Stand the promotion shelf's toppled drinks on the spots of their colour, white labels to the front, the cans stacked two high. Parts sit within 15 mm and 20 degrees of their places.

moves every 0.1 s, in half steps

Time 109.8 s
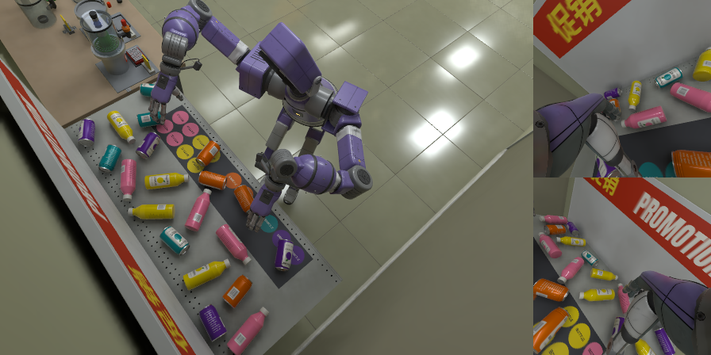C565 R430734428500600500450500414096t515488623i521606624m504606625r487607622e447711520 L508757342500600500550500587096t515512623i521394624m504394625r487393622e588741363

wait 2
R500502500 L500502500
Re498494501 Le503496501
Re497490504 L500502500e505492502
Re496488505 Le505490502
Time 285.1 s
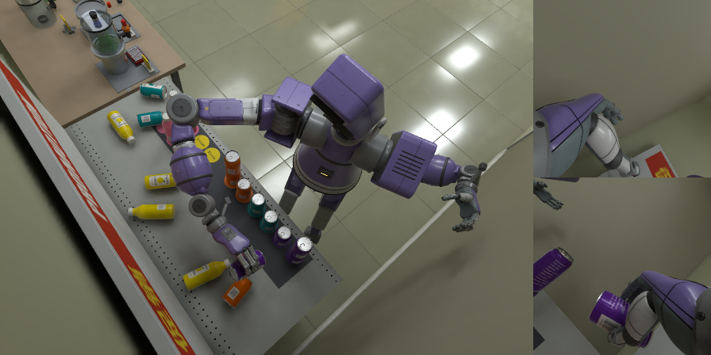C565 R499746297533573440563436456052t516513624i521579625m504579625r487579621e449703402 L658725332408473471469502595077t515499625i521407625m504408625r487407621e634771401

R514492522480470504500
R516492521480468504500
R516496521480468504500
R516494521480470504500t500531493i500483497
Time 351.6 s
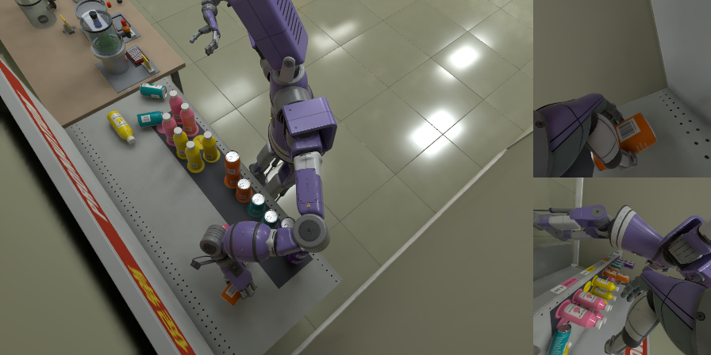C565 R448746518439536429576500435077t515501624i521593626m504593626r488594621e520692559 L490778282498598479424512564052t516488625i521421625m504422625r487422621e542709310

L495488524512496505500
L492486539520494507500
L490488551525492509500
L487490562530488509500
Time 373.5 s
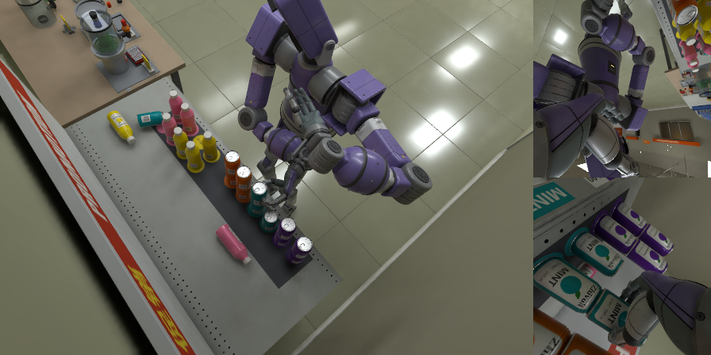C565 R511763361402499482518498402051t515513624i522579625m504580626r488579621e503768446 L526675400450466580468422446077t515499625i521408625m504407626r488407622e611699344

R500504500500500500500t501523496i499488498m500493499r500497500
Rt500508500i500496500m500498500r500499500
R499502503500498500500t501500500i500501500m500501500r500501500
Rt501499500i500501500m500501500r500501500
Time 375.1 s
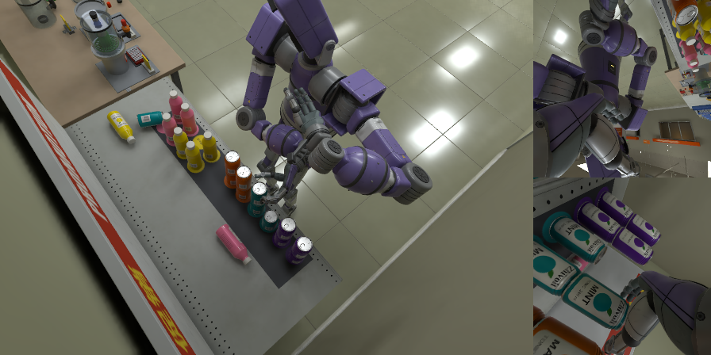C565 R509749361402502479521499402078t515500625i521593626m504593625r488593621e501766444 L527675400450466580468422446077t515499625i521408625m504407626r488407622e611699344

R439422506505490476500e418450480
R416442514507488471500e392444499
R403460527508488468500e392458528
R400474535506488469500e411482554
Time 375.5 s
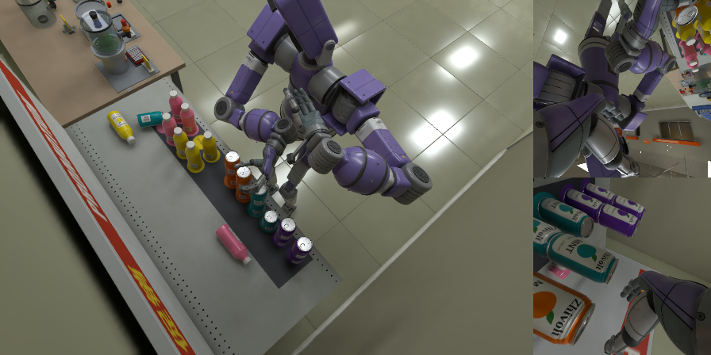C565 R490738365408524471530498405078t515500625i521593626m504593625r488594621e480756444 L526675400450466580468422446077t515499625i521408625m504407626r488407622e611699344

R403484543505488472500e424496572
R404492549506490474500e438504582
R402496555504492475500e451508589
R404502558505494476500
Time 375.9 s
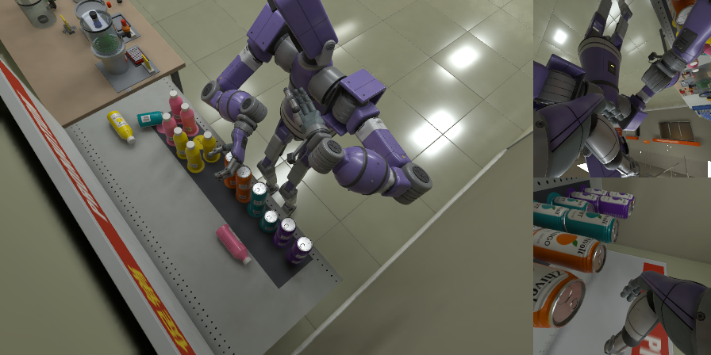C565 R472736375416541466536495407078t515500625i521593626m504593625r488594621e466756462 L527675400450466580468422446077t515499625i521408625m504407626r488407622e611699344

R411508561504496479500
R414508564505498481500
R415512566505498481500
R417514569504498482500
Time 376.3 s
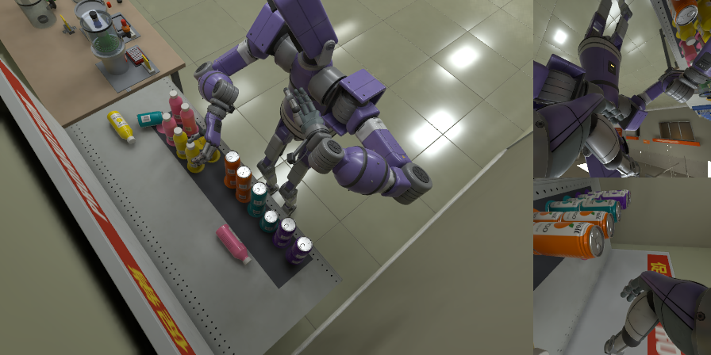C565 R451739391425556465537492408078t515500625i521593626m504593625r488594621e457753484 L526675400450466580468422446077t515499625i521408625m504407626r488407622e611699344

R418516571505498484500
R421518572505500484500
R424522572505502484500
R425524574506502485500
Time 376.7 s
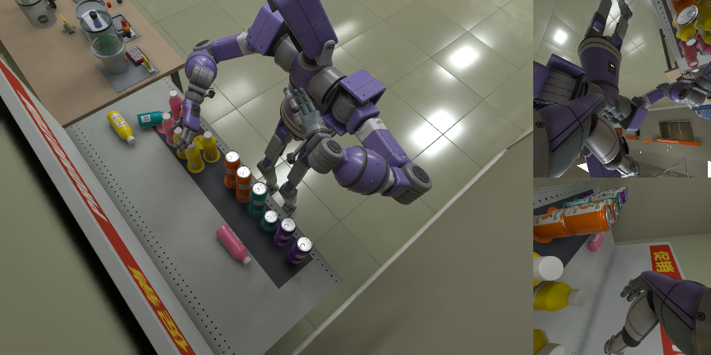C565 R436743405432565466537490407078t515500625i521593626m504593625r488594621e455747508 L526675400450466580468422446077t515499625i521408625m504407626r488407622e611699344

R426526576506502485500
R428528577505502488500
R429532578505502488500
R434534575507502487500
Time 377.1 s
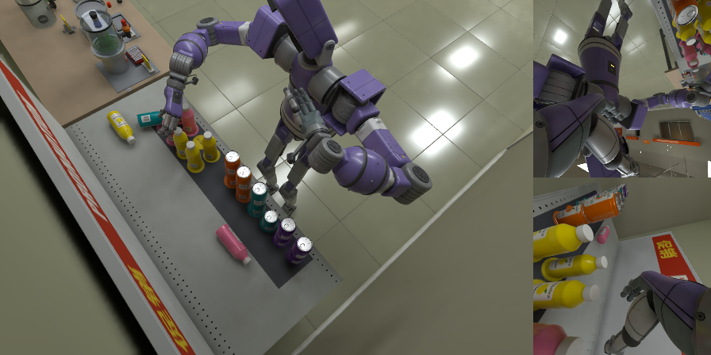C565 R419750425439573470535490407078t515500625i521593626m504593625r488594621e458736528 L526675400450466580468422446077t515499625i521408625m504407626r488407622e611699344

R436536574507504487500
R437540576508506489500
R440546577508506489500e514472533
R440548577508504489500e514484524
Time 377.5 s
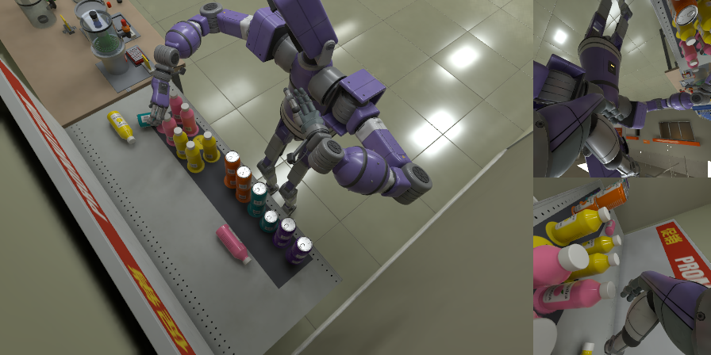C565 R407759440444579475531492405078t515500625i521593626m504593625r488594621e461727537 L526675400450466580468422446077t515499625i521408625m504407626r488407622e611699344

R448550570508504489500
R452552566507506492500
R460554556507506492500
R470548544506504494500
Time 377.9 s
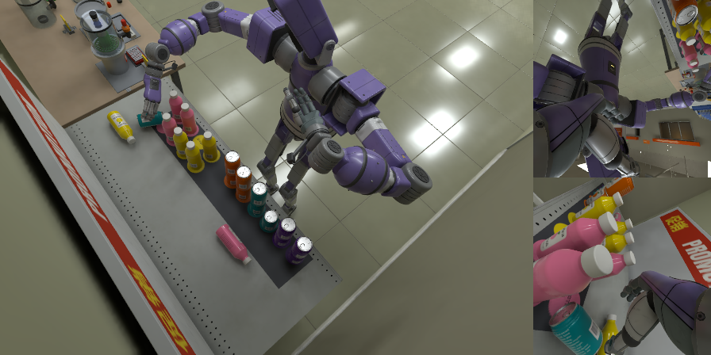C565 R396771456450584481527494404078t515500625i521593626m504593625r488594621e463728539 L526675400450466580468422446077t515499625i521408625m504407626r488407622e611699344

R479546532504502495500
R487540518503502498500
R496528509503502498500
R499510503
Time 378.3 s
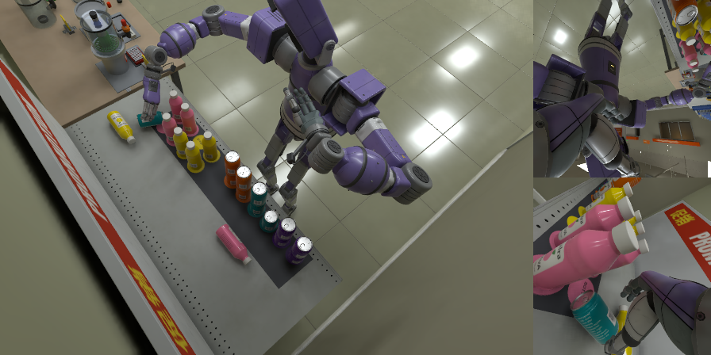C565 R394778459451586483526496403078t515500625i521593626m504593625r488594621e463731538 L526675400450466580468422446077t515499625i521408625m504407626r488407622e611699344

R500502500
hold
hold
R500508500
R501520497505500502500
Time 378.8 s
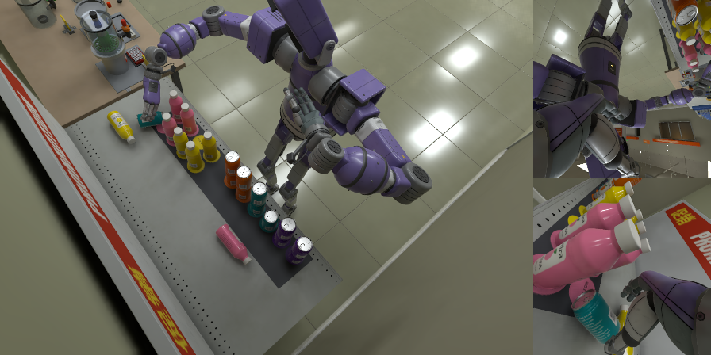C565 R394779460451586484525496403078t515500625i521593626m504593625r488594621e464731538 L526675400450466580468422446077t515499625i521408625m504407626r488407622e611699344

R501532497507502501500
R501538497505502502500t500499500m500499500r500499500
R502542499t500505500i500495500m500494500r500494500
R502540499t500511500i500489500m500488500r500488500
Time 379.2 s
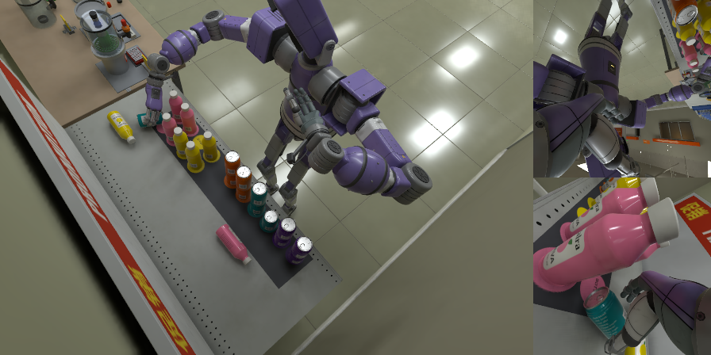C565 R394789459450586488525500403073t515502625i521591626m504590625r488590621e464735536 L526675400450466580468422446077t515499625i521408625m504407626r488407622e611699344

R500532500t500511500i500489500m500488500r500488500
R500524500t500510500i500489500m500488500r500488500
R500516500t500510500i500489500m500488500r500488500
R500510500t500499500i500492500m500501500r500490500
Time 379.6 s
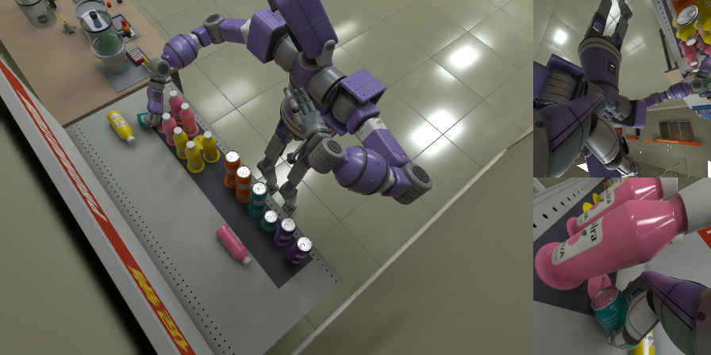C565 R394792459450586487525500403053t514510625i521578626m504578626r488574622e464738535 L527675400450466580468422446077t515499625i521408625m504407626r488407622e611699344

Rt501510499i499497499m500499499r500499500
R500508500502500499500t502524497i499493499m500497499r500504500
Rt504533494i499489498m500492498
Rt504529495i500487498r500497499
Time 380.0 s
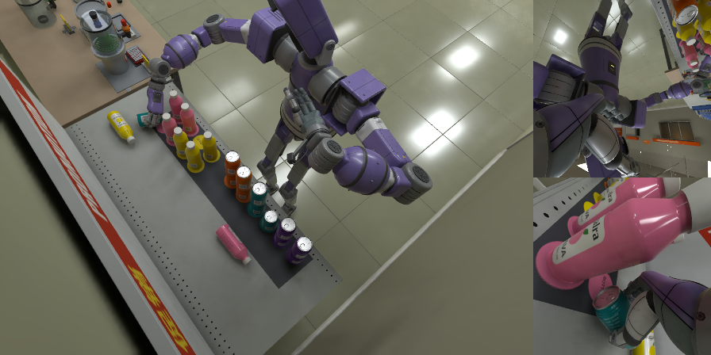C565 R394793459450586488525501403052t514513624i520579626m503579625r488577622e464738535 L527675400450466580468422446077t515499625i521408625m504407626r488407622e611699344

Rt504530494i500483497m501488498r500495499
hold
hold
hold
R501498502
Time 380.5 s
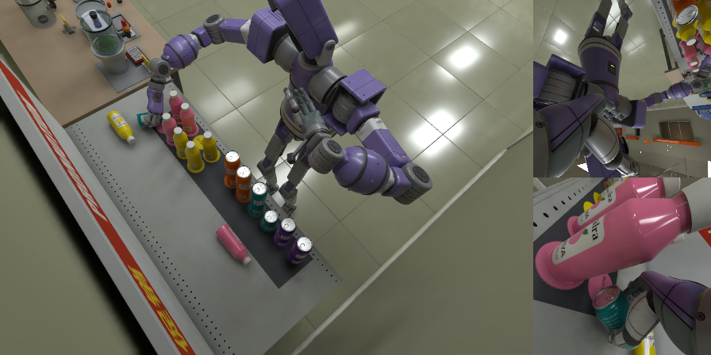C565 R394793459450586488525501403051t515512624i521579625m504579625r488575621e464738535 L527675400450466580468422446077t515499625i521408625m504407626r488407622e611699344

R501486502
R500468500
R499448498
R502440499
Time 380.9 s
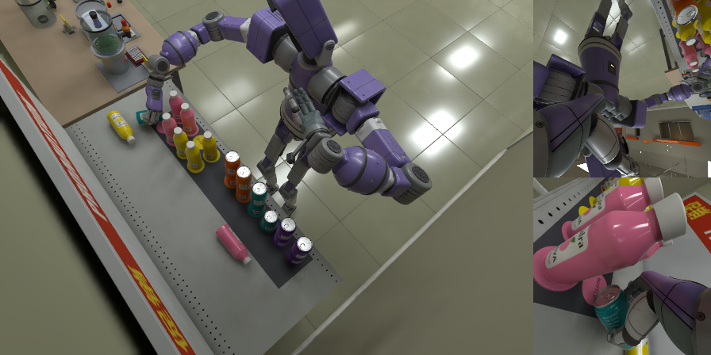C565 R394787459450586488525501403051t517512625i521579625m504578626r488573621e464735536 L526675400450466580468422446077t515499625i521408625m504407626r488407622e611699344

R502442499t500531493m500489497r500498500
R500460500
R500482500
hold
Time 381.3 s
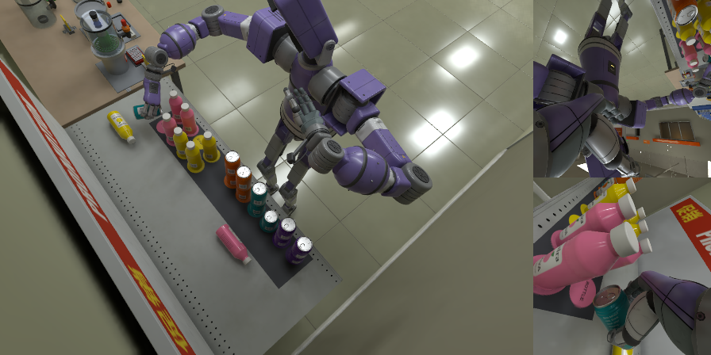C565 R394779459450586488525501403051t516513624i521579625m504578626r487573621e463731538 L526675400450466580468422446077t515499625i521408625m504407626r488407622e611699344

hold
R500498500t499530494r500497500
R498492501497504495500
R497488502494510490500
R497488502491514484500
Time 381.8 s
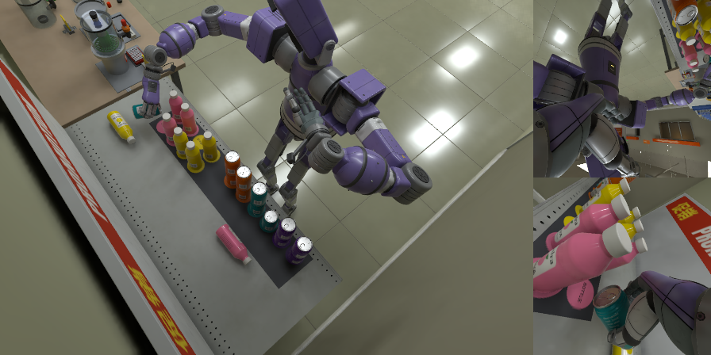C565 R394777459453588488521498402051t516512625i521579625m504578626r487573622e463731538 L526675400450466580468422446077t515499625i521408625m504407626r488407622e611699344

R496492505488518479500
R496494505486520476500
R494498506485522474500
R494498506484522475500
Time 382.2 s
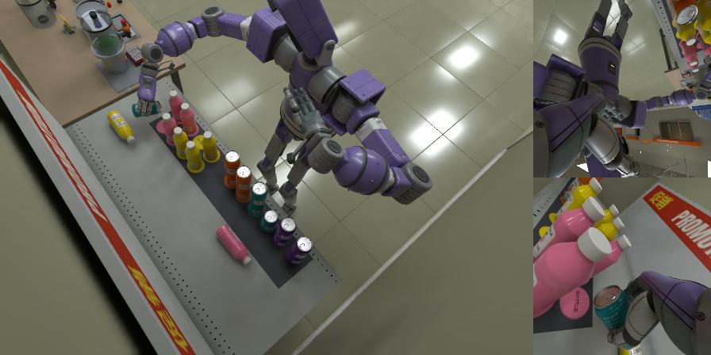C565 R393776460467593484505485401051t515512625i521579625m504578626r487573622e463732537 L526675400450466580468422446077t515499625i521408625m504407626r488407622e611699344

R494498506484522475500
R494500506484522472500e499502498
R494500506484522472500
R494500506484522475500t499531493r501496499
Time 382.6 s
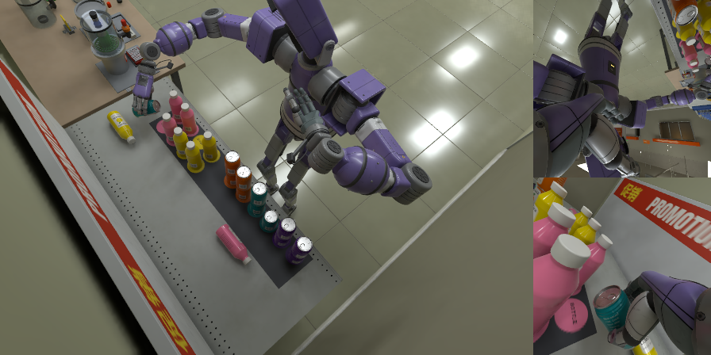C565 R393777461483596477484474405051t515512625i521579625m504578626r487573622e463733536 L526675400450466580468422446077t515499625i521408625m504407626r488407622e611699344

R495500507484522475500
R495502507484520475500
R495502507484520472500
R495504507484522472500
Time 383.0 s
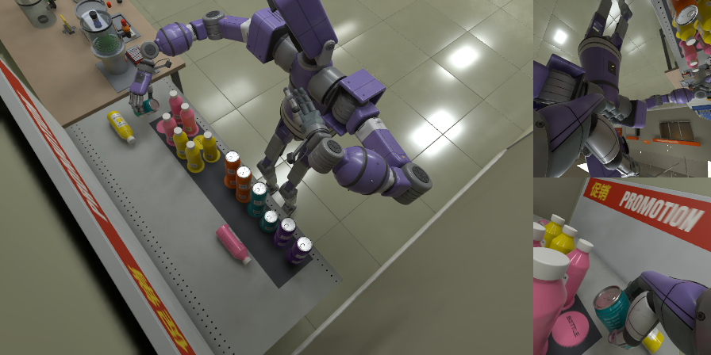C565 R392777462496594467466468412051t514512624i521579625m504578626r488573621e463735536 L526675400450466580468422446077t515499625i521408625m504407626r488407622e611699344

R494502506485522474500
R495502507484522475500
R495502507484522475500
R495504507485520474500
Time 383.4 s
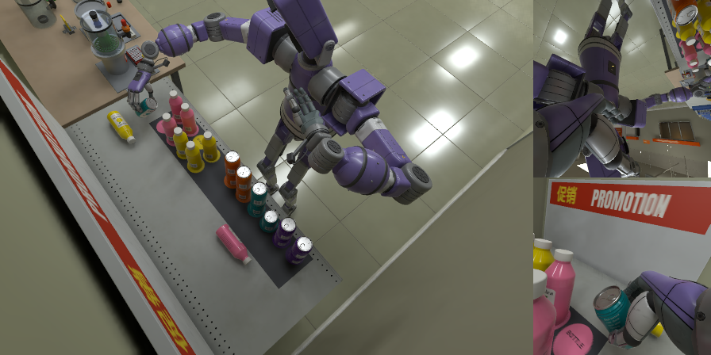C565 R391778463508589455445466423051t514512624i521579625m504578626r488573621e465737536 L526675400450466580468422446077t515499625i521408625m504407626r488407622e611699344

R495504507485518474500
R495502507486518476500
R497504506487518477500
R497504506488518479500
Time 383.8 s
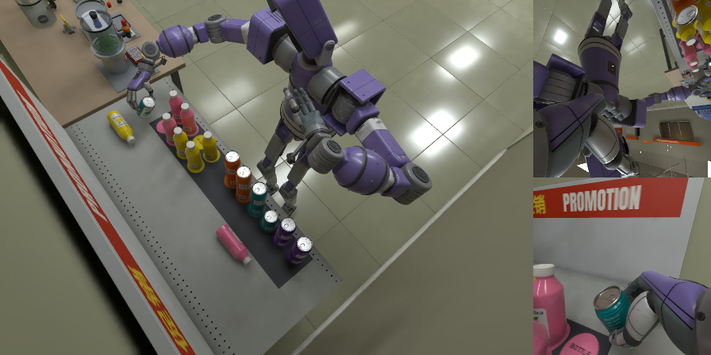C565 R391778464518580443428471437051t514512624i521578625m504578626r488573621e465739536 L526675400450466580468422446077t515499625i521408625m504407626r488407622e611699344

R497504506488516479500t502530494r501497500e505500504
R497504506487516480500
R497504506489514481500
R498504505490514483500
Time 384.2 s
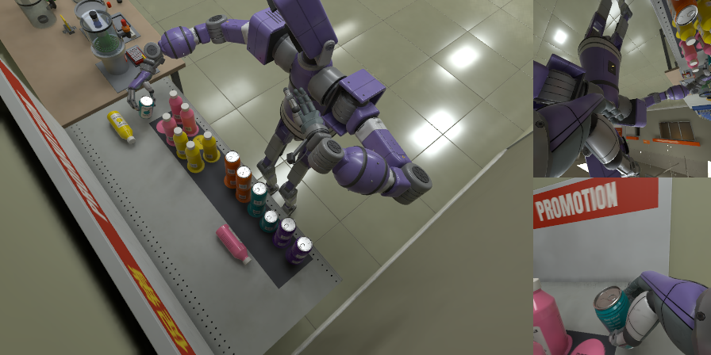C565 R390779465522571433417478449051t514512624i521578625m504578626r488574622e466740536 L526675400450466580468422446077t515499625i521408625m504407626r488407622e611699344

R498504505491514484500
R498506505491512484500
R498504505491510484500
R498504505491510484500
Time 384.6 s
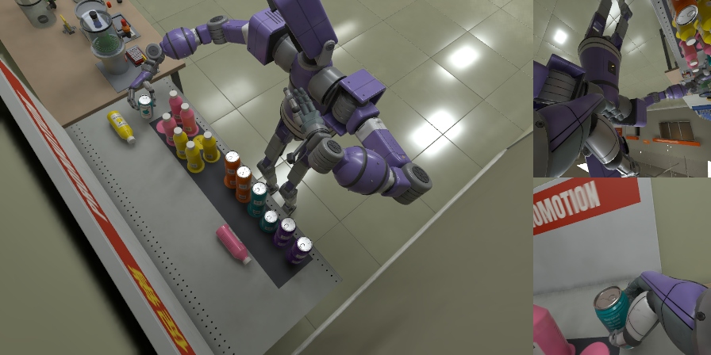C565 R390780466524563426410485458051t514512624i521578625m504578626r488574622e468741537 L526675400450466580468422446077t515499625i521408625m504407626r488407622e611699344

R497506504492510486500t503531494m500488497r500496499
R499506503495510487500
R499506503496508489500
R497506504495508491500
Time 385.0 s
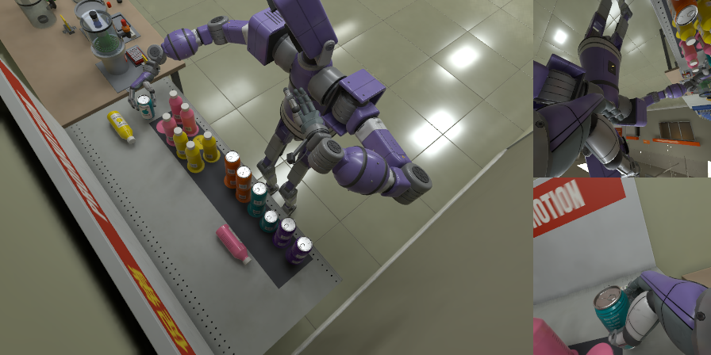C565 R389781467525557422406493466051t514512624i521579625m504578626r488573621e468742537 L526675400450466580468422446077t515499625i521408625m504407626r488407622e611699344

R499508503495506491500
R500510504496504493500
R499514503497504495500
R500518500
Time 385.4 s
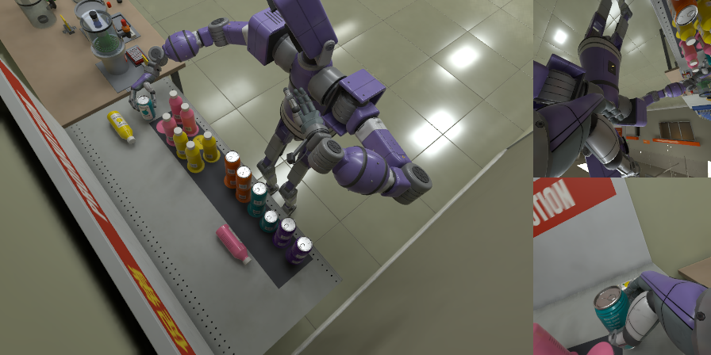C565 R389784467524553419405497470051t514512624i521579625m504578626r487573621e469744536 L526675400450466580468422446077t515499625i521408625m504407626r488407622e611699344

R500518500
R500514500
R500508500
R500504500
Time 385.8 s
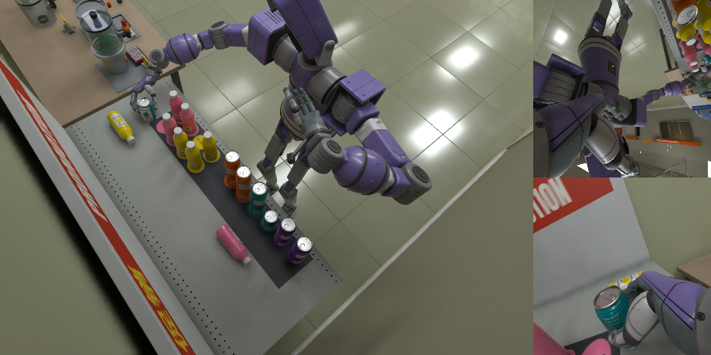C565 R389787467524553419405497470051t515512625i521579625m504578626r488573621e469746534 L526675400450466580468422446077t515499625i521408625m504407626r488407622e611699344

R501502502
hold
hold
R500502500t501524496i500488498m500491497r500498500 L501486486
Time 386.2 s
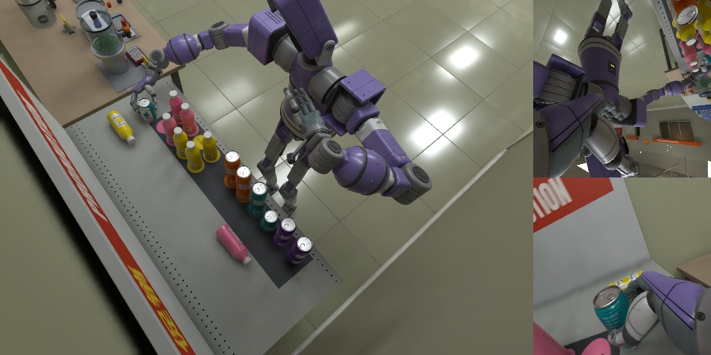C565 R389787467524553419405497470051t515512625i521579625m504578626r488573621e469746534 L526675400450466580468422446077t515499625i521408625m504407626r488407622e611699344

R500502500500498500500t500508499i500496499m500497499r500499500 L500470468
Rt500499500i500501500m500501500r500501500 L499454453
Rt499499500i500501500m500501500r500502500 L499442441
Rt499499500i500502500m500502500r500503500 L499438436
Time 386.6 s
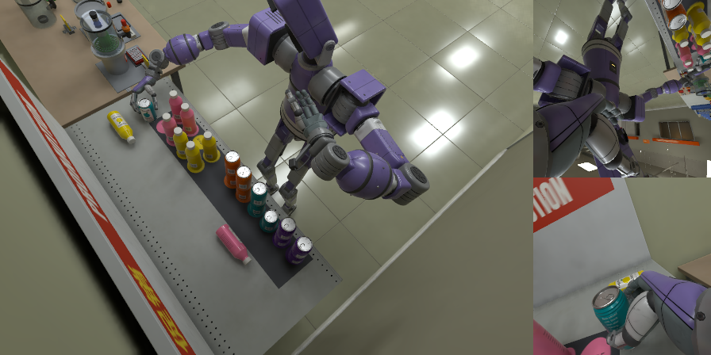C565 R389788467525553419405497469055t516509625i521580625m503579625r487574621e469746534 L526666390450466580468422446077t515499625i521408625m504407626r488407622e607697342

R498498501t499499500i500502500m500502500 L499440436
R497490506t500496500i500505500m500505500r500506500 L498446444
R495480516499502498500t500492500i500510500m500510500r500515500 L499454453
R491466528501502497500t500491500i500511500m500512500r500516500e496468521 L499462462
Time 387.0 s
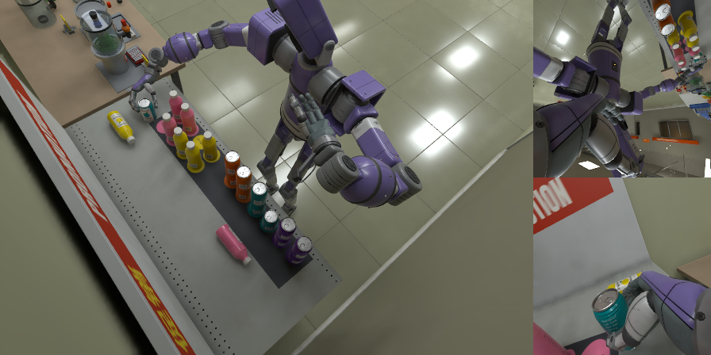C565 R389785469525553419405498470065t515506625i521586626m503585625r487581622e469745535 L526654377450466580468422446077t515499625i521408625m504407626r488407622e600693341

R486456533504502495500r500512500 L500472470
R486454524510504485500t500498500r500506500 L501484486
R484462513516506475500
R485470506519510473500
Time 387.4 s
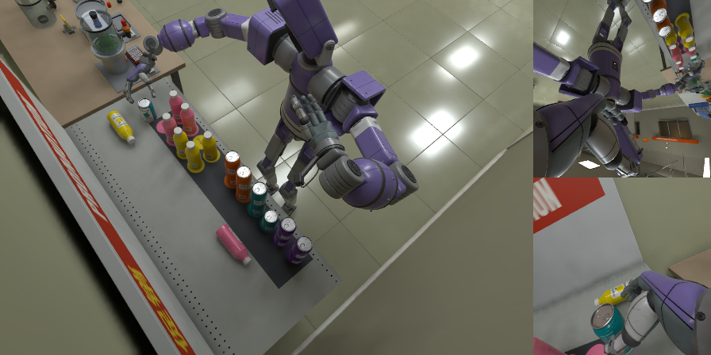C565 R386777474528555422404510473078t515500625i521593625m503593625r487594622e465733539 L526650374450466580468422446077t515499625i521408625m504407626r488407622e597691340

R489478501522512474500
R492482498523514476500m501500500
R494484497524516477500
R495486496525518479500 L499500498
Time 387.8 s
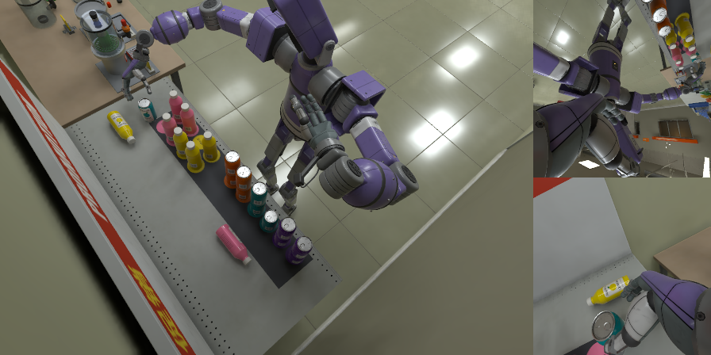C565 R384773474531562428406532487078t515500625i521593625m504593625r487594622e461724539 L526650374450466580468422446077t515499625i521408625m504407626r488407622e597691340

R497486495525520479500
R499488494524520482500 L500500500
R502488495526522485500
R503488494528524489500
